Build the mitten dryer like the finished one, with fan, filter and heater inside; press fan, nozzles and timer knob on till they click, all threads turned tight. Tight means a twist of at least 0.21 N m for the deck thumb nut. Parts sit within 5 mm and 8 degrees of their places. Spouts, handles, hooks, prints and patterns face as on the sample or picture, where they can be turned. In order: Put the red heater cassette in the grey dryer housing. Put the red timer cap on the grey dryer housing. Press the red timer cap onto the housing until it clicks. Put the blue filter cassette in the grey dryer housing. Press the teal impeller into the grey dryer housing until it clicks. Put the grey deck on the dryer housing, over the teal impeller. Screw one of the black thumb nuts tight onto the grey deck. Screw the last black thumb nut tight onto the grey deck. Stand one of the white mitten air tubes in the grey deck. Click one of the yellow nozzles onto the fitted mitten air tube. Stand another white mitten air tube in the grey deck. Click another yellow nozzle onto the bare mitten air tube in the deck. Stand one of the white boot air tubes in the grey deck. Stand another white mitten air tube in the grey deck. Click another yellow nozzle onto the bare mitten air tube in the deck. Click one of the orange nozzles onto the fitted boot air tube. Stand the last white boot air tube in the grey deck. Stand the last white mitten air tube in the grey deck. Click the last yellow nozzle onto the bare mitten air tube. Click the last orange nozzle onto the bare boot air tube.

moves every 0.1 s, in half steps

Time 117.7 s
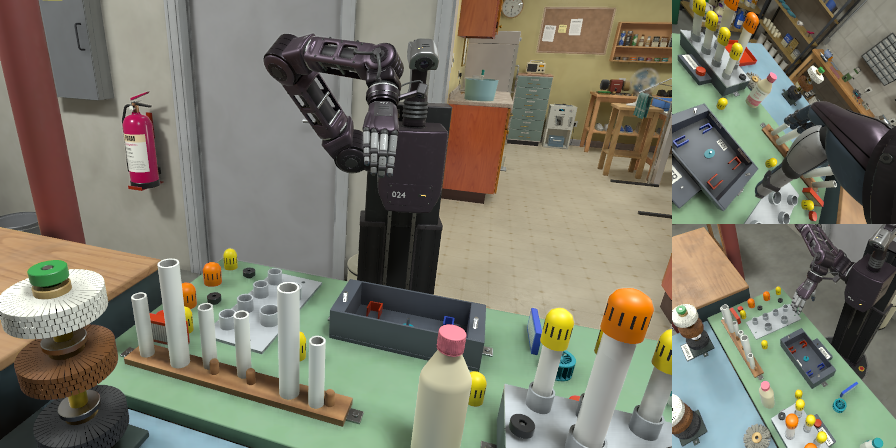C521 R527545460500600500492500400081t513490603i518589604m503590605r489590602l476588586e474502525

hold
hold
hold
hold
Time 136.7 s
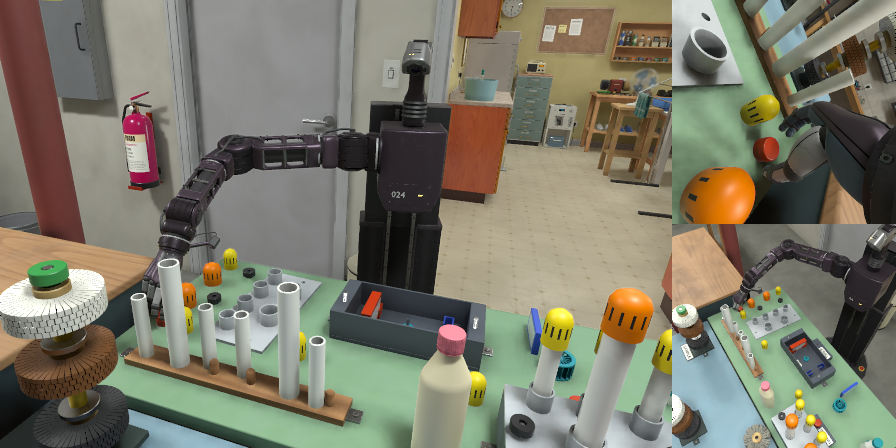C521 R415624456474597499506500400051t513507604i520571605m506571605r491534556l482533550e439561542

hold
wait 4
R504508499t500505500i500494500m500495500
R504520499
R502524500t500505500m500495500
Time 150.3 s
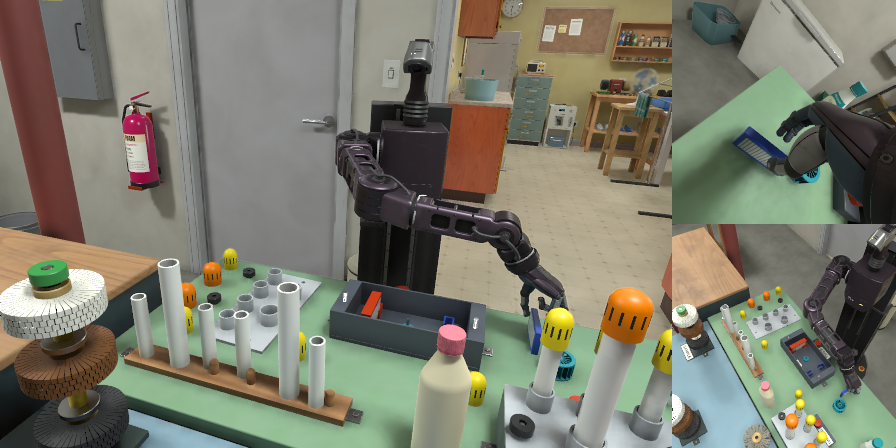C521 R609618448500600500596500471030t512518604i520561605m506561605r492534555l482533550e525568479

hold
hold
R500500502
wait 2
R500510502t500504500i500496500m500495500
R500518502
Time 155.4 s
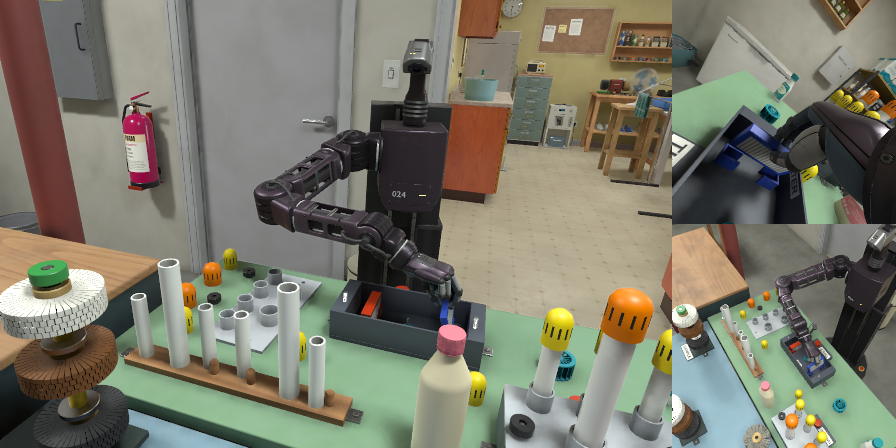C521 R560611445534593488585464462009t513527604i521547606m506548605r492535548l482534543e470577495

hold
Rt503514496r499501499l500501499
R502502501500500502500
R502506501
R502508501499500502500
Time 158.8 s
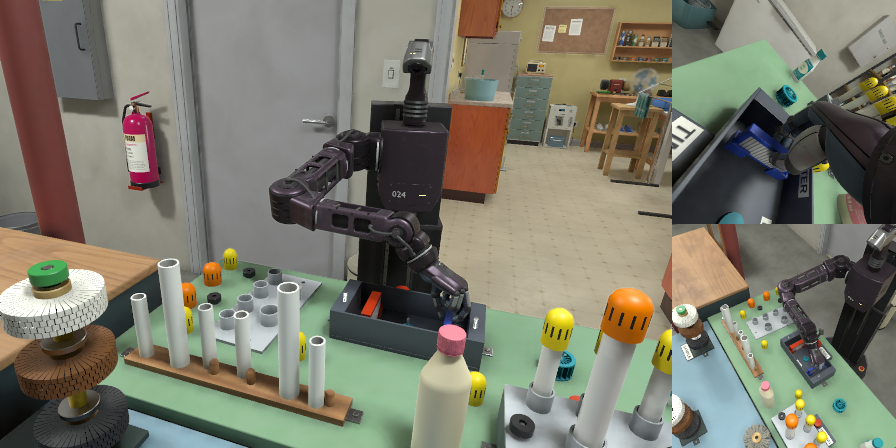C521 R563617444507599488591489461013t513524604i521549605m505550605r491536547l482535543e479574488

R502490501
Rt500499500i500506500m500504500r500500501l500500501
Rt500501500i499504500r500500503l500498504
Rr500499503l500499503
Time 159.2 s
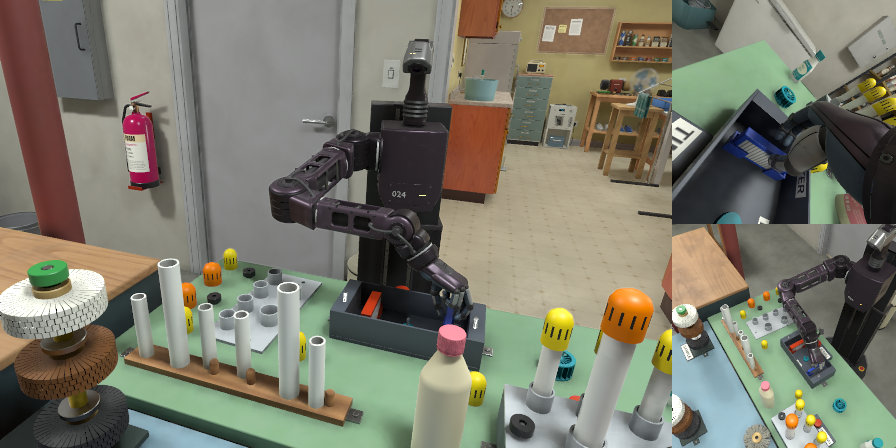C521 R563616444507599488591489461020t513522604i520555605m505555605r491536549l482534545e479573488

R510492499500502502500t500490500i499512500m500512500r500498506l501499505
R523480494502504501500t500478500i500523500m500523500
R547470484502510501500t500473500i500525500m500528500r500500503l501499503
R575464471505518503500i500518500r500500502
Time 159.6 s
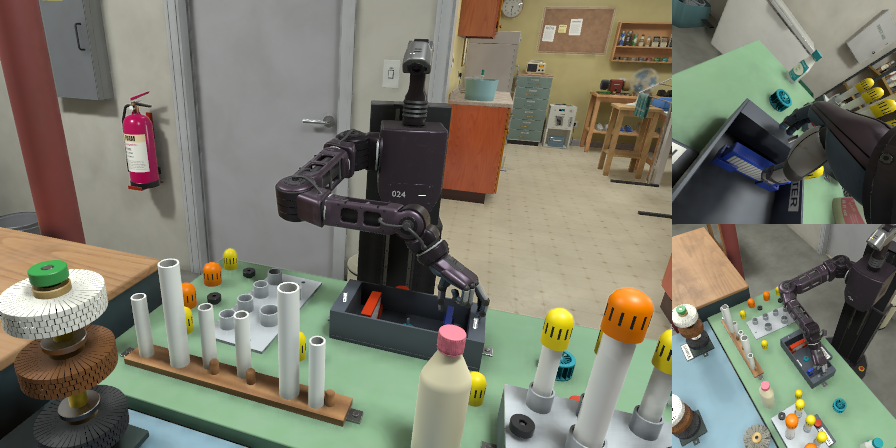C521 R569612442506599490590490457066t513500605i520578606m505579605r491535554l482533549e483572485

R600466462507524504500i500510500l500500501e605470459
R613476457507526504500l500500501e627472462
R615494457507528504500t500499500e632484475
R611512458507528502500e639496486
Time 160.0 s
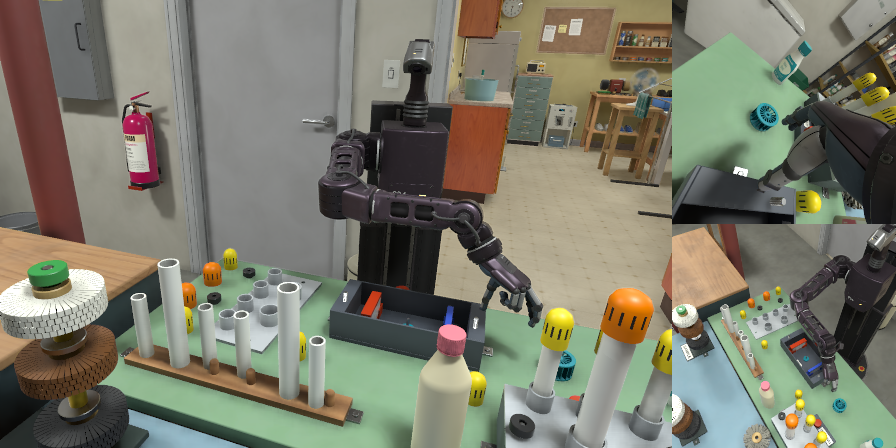C521 R590609434501600495581496441079t513494604i520585606m505585605r491534555l482533550e506567478

R607532458507526502500
R601548460506524500500
R585554468504520501500
R562552476502516500500
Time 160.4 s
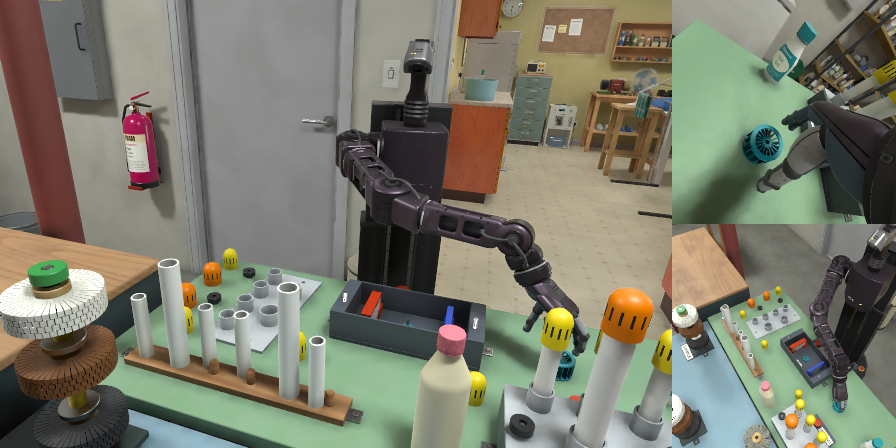C521 R608618427500600500571500429079t513494604i520585606m505585605r491534555l482533550e534570480

R534536487500510500500
R513520495
hold
hold
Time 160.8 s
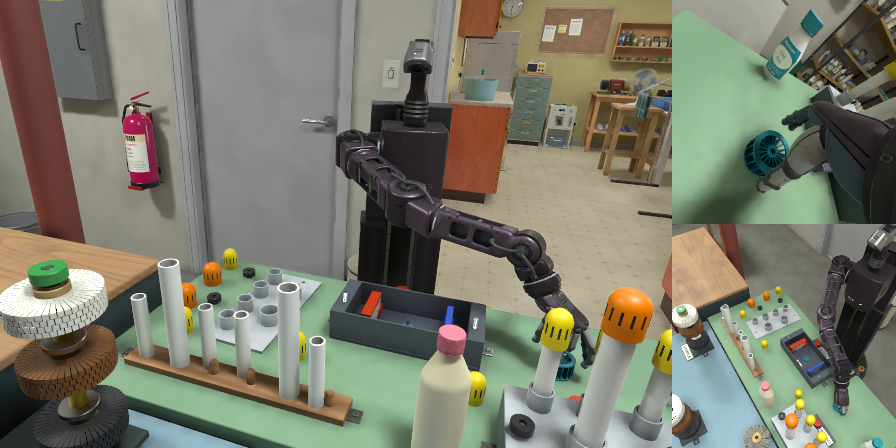C521 R611622425500600500569500427079t513494604i520585606m505585605r491534555l482533550e542572484

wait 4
R499500502
hold
hold
hold
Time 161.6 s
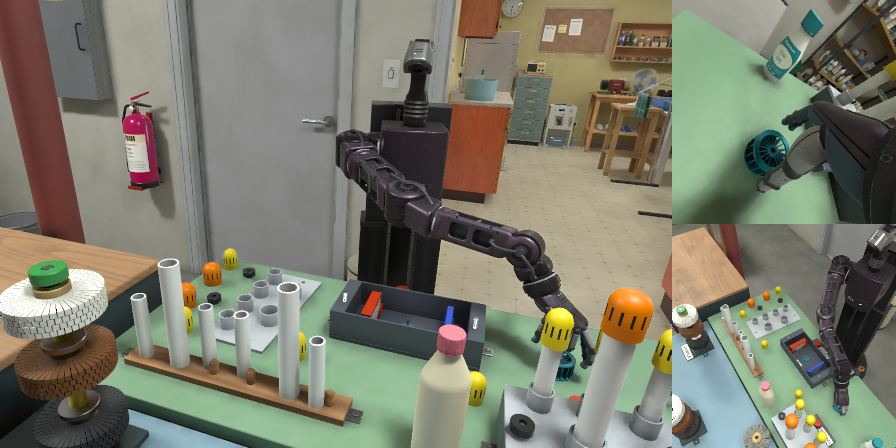C521 R611622425500600500569500427079t513494604i520585606m505585605r491534555l482533550e542572483

R500510502t500505500i500498500m500495500
R500522502
R500528502t500505500i500498499m500495500
R500522502t500504500i500497499m500495500
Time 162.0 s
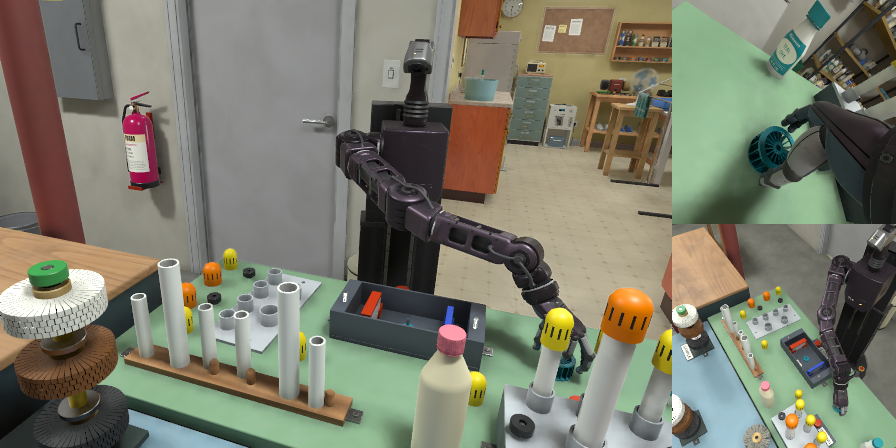C521 R611626425500600500569500427069t513499605i520582606m505580605r491534555l482533550e543574484

R500512502t500504500i500497500m500495500
Rt500504500i500495500m500495500
Rt500504500i500495500m500495500
Rt500504500m500495500
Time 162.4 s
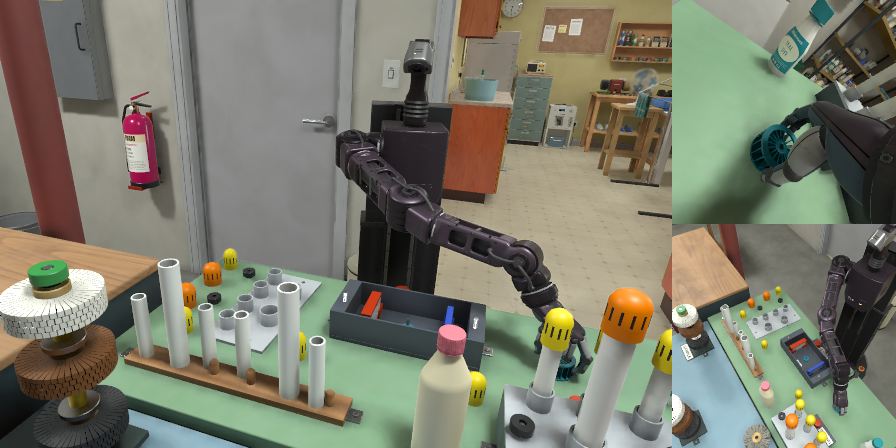C521 R611627425500600500569500427059t513504605i520576605m505574605r491534555l482533550e543575484

Rt500504500i500495500m500495500
R499496502t500499500i500495500m500500501
R495480503t500499500i500495500m500501500
R489458507500498500500t499500500i500499500m500499500
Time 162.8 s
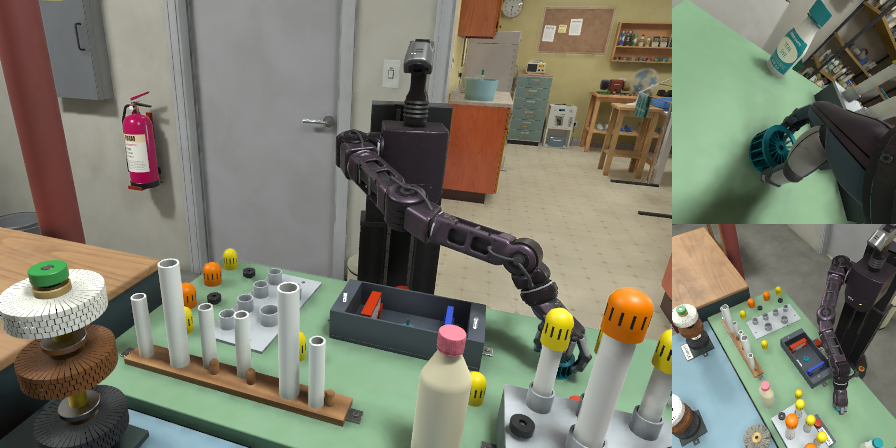C521 R610625425500600500569500427057t513503605i520572605m505573606r491534555l482533550e542575484

R470432514500494500500t500509500i500498500m500496499
R448418521500492500500t501516499i500496500m500493499r500500498l500500498e406454470
R425414529500490500500t501519499i499493500m500492499l501500498
R414420536500488500500i499492500m500492499r500500498
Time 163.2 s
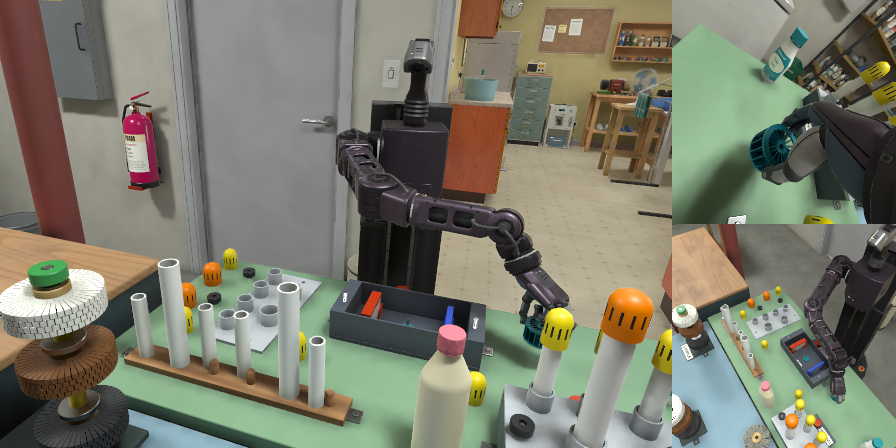C521 R599610429500600499573500431054t513506605i520572605m505572605r492534553l482533548e526567479

R408428538502486500500t501517499i499490500m500490499r500500498l501501498
R407438540502484501500r500500498
R401450540502484501500r500500498l500500498
R395464543500484500500e383484519
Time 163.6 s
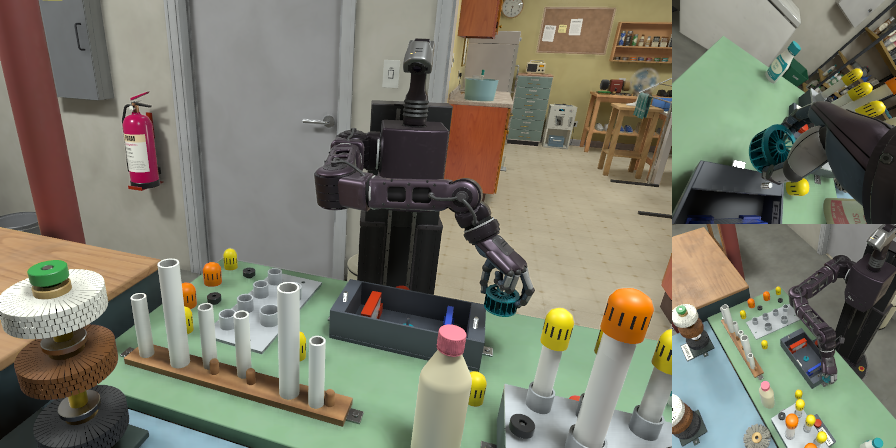C521 R581599437500600500579500439053t513506605i520572606m505571605r492534551l482533546e504562478

R390484544502484500500t501518498r500500498l500500498
R390502544502482500500
R393524543502484501500
R399538540500484502500r500501498l500501498
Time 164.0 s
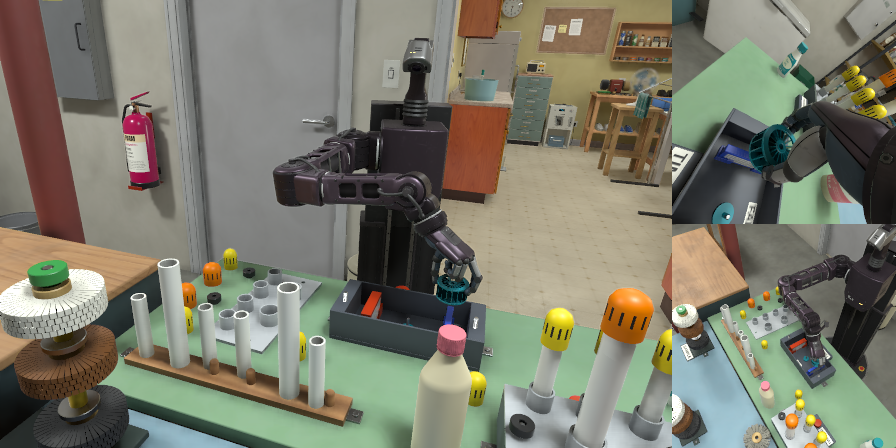C521 R559600445500600499585499448053t513506605i520572606m505571605r492534550l482533545e482563485

R406556538500486502500
R418564535502486500500
R442564525502490500500
R467554515i499491499r500501499l500501500e473518523
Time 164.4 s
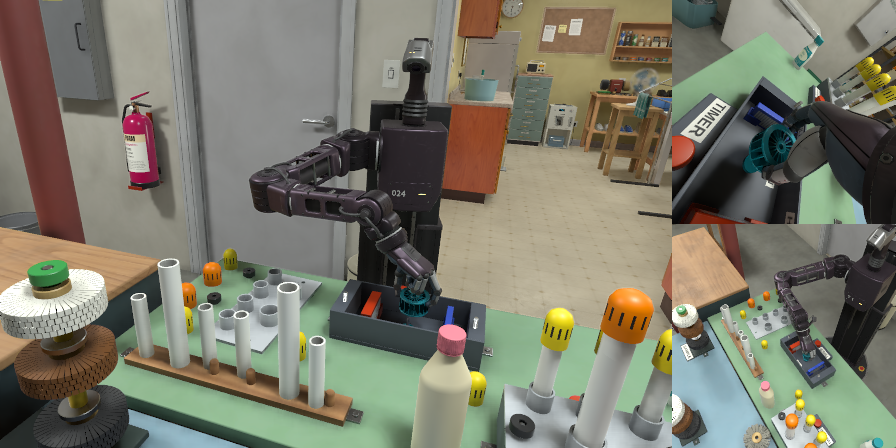C521 R545612450501600500589499455053t513506605i520572606m505571605r492535548l482534543e468570495

R487532507500498502500e490506509
Re497502503
hold
hold
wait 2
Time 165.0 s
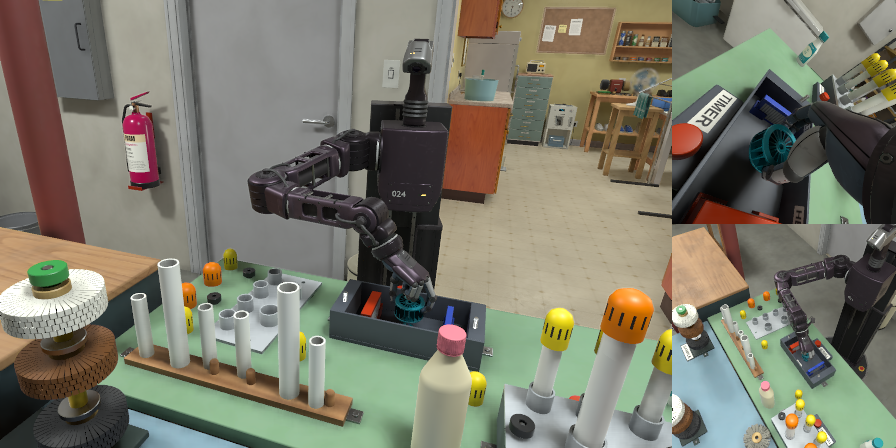C521 R543615451500600500589500455053t513506604i520571605m505571605r492536547l482535543e466571496

hold
R504498501
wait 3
R502500501
R502504501495500505500
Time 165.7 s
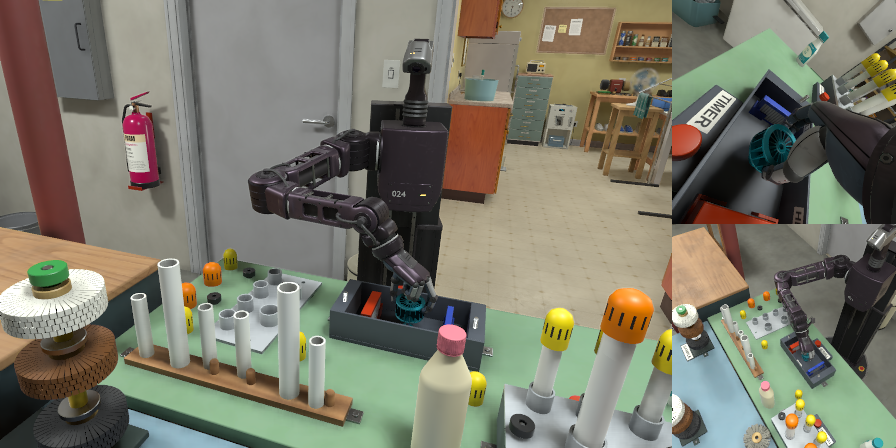C521 R544615451500600500589500455053t513506604i520571605m505571605r492536547l482535543e467571496

R503508503492500508500
R503510503492500508500
R502510501
R500510502
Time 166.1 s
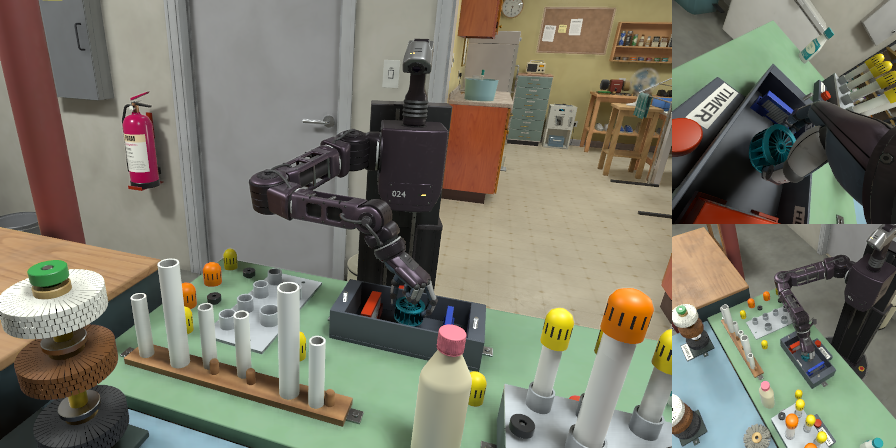C521 R544617451496600496589502455053t513506604i520571605m505571605r492536547l482535543e467572495

R500512502
R500512502
R503512503
R503512503
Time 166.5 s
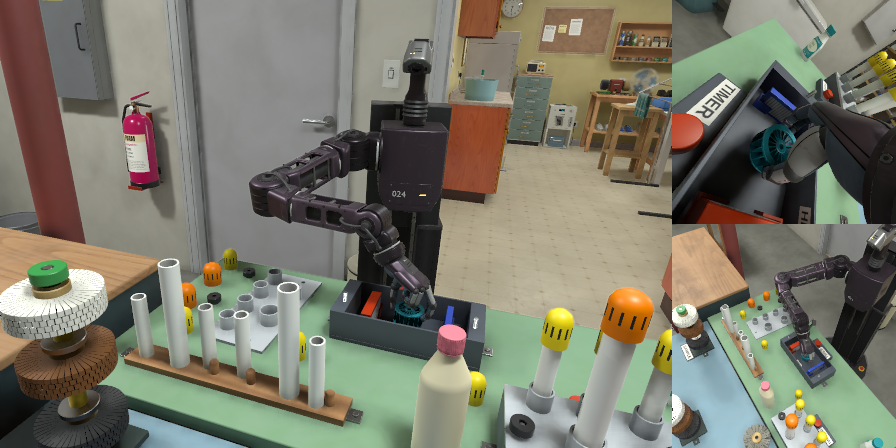C521 R544619451495600496589502455053t513506604i520572605m505571605r492536547l482535543e467573496

R503512503
R502512501
R502512501
R502510501
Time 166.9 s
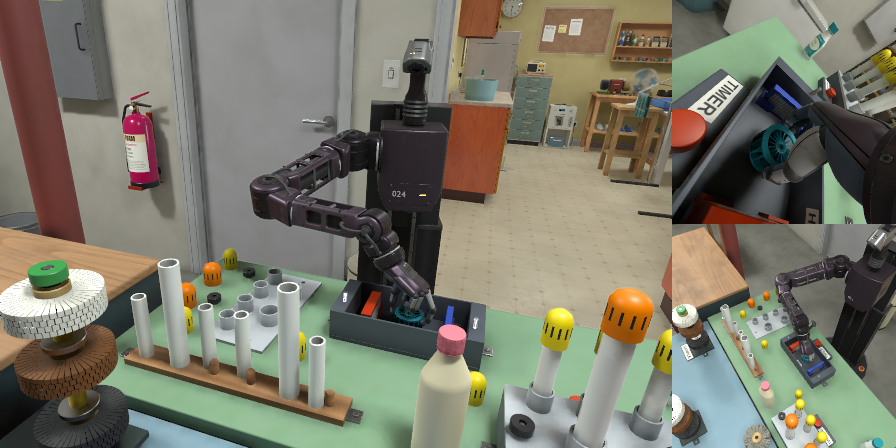C521 R544622451496600496589502455053t513506604i520572605m505571605r492536547l482535543e467574496

R500506502
hold
hold
hold
Rt502531494i499485498m500485496
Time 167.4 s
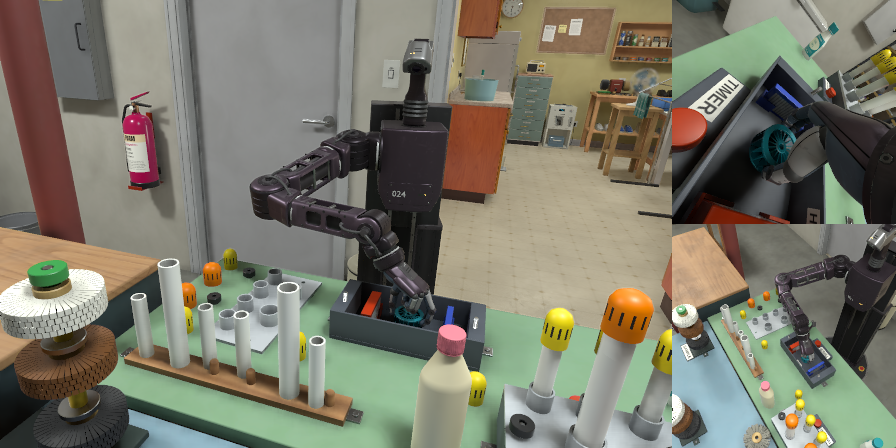C521 R544622451496600495589502455053t513506604i520571605m505571605r492536547l482535543e467575496

R502504501t504546486i498477496m500477493
Rt504547485i498476496
Rt504547484i498475496m500477494
R502506501m499477493
R502510501
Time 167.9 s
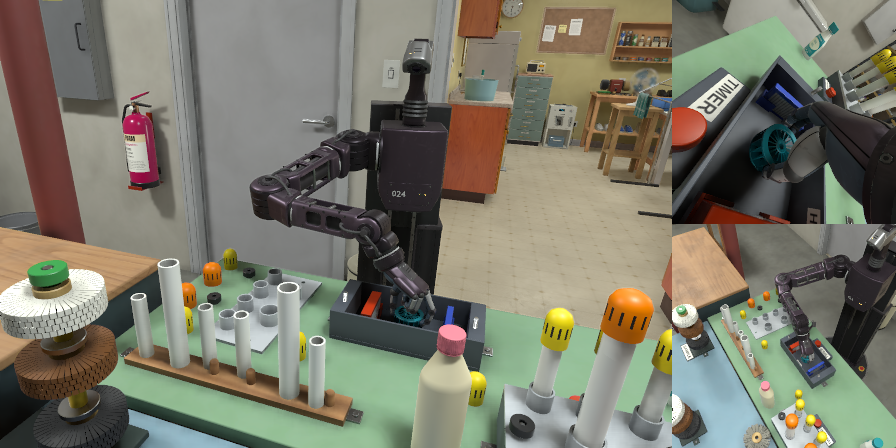C521 R544622451496600495589501455051t512507605i521571605m505570605r492536547l482535543e467575496

R502514501
R502518501
R500522502
R500528502
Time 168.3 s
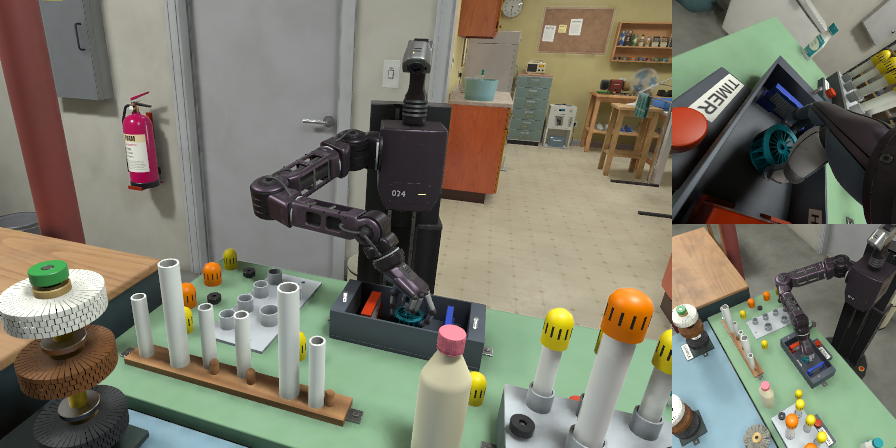C521 R544623451496600494589501455051t512506604i520570605m504570604r492536547l482535543e467575496

R500532502
hold
R500530500
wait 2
R498518500t503533493i499484498m501485497
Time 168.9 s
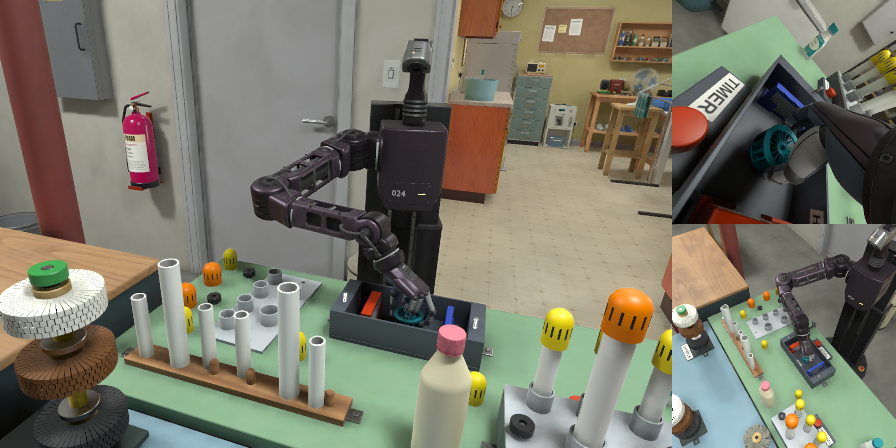C521 R544623451496600494589501455051t511506604i520569605m504569604r492536547l482535543e468576496

R498508500t501508500i500496500m500496500
R498508500t500498500i500501500m500501500
R499506502t500497500i500504500m500503500
R499492502t500493499i500506500m500506500r500500501l500500501
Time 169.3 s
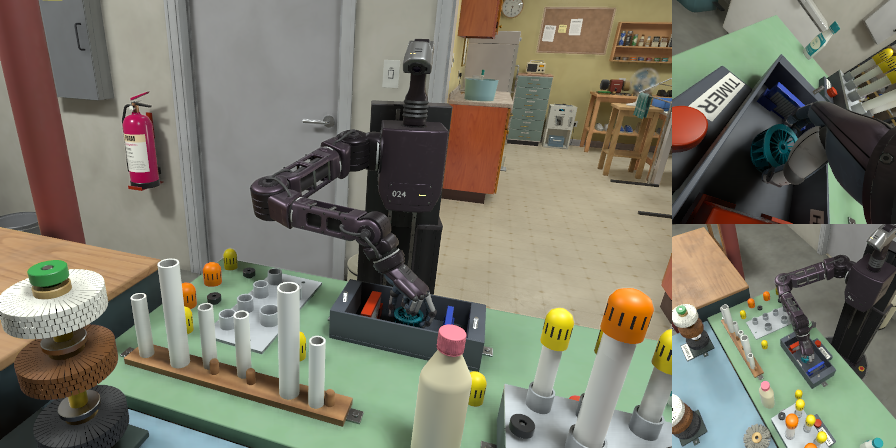C521 R544624451496600495589502455056t511503604i520572605m504572604r492536547l482535543e467576496

R500474502t501488499i500514500m501514501l500498502
R502474501t501493500i500511500m501514501r500498505l501497503
Rt501498501i500504500m501505501r500499503l500499503
Rt501503501i500497500m501498500r500497504l500500503
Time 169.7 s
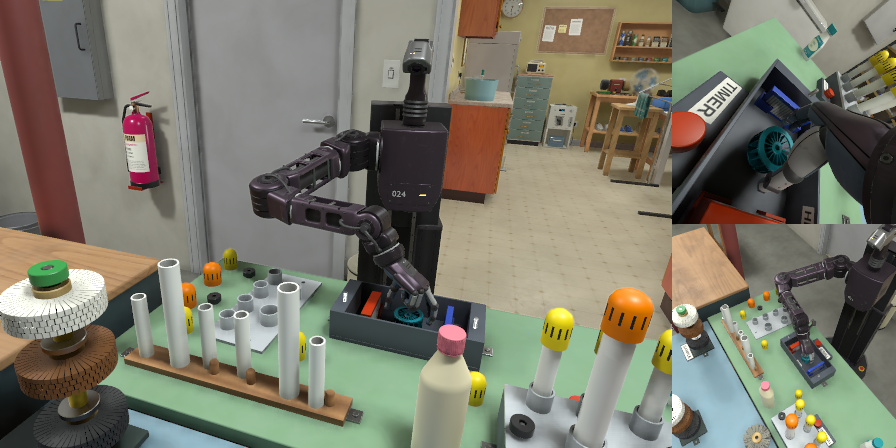C521 R543620451496600496589502455078t512494604i520584605m505585605r492534551l482533546e467574496

Rr500498503l501500502
Rr500499503l501499502
R502498501i499500500m500499500
Rt500498500i498503500m499488498
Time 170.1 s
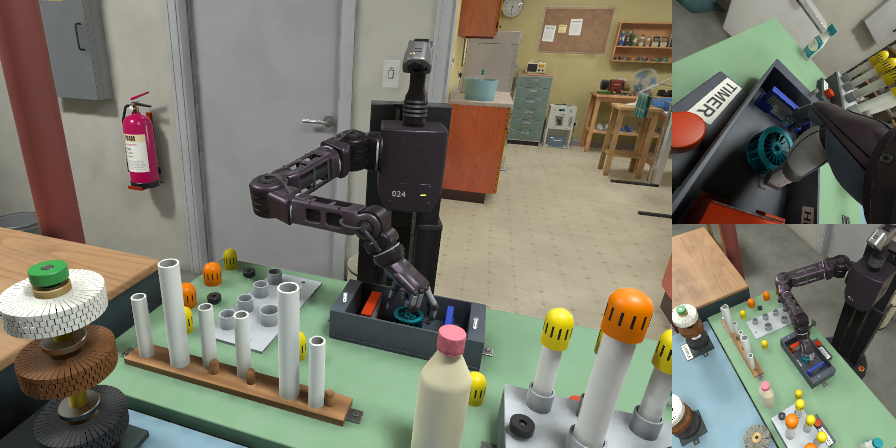C521 R543620451496600496589502455072t513497605i520581606m505581605r492533554l482532549e467574496

Rt500496499i496506499m499466485l500500501
Rt500494499i494507499m500461469
Rt500494499m500467460r500501501
Rm502471464l500500501
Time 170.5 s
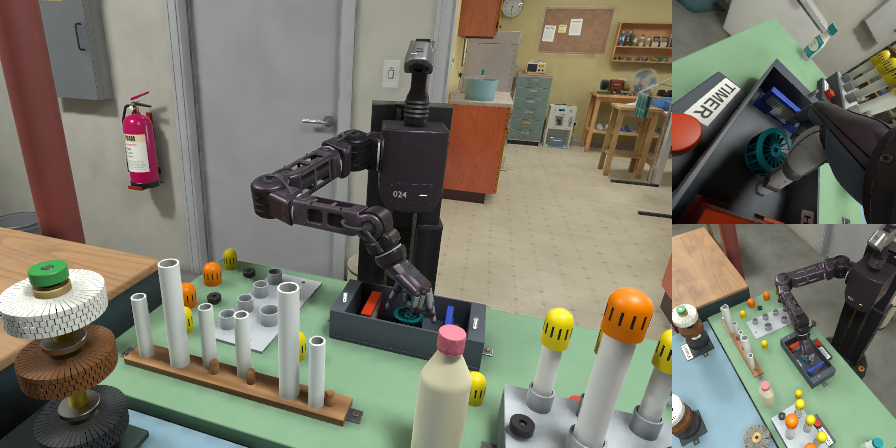C521 R544620450495600496589502455061t513490603i514588604m505539572r492533555l482532549e467574496

hold
Ri499502499m500499495
hold
Rt499493497i505510496
